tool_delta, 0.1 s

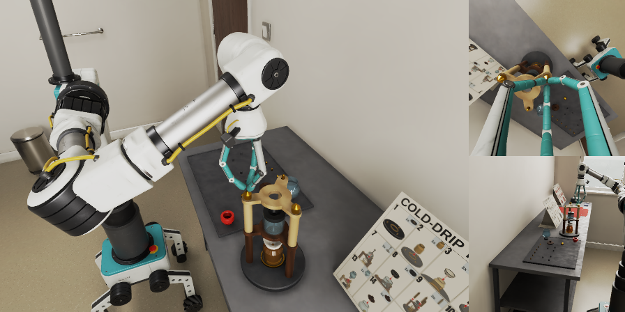R 9 426 493, 0 100 0, -57 0 82, 6, tips 0 -8 200, 8 5 199, -10 5 199. Base. Camera 1497, -3 57 82, 100 5 0

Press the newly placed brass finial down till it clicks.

R500500504500500500494t500505500i496498500m503498500 B500500500
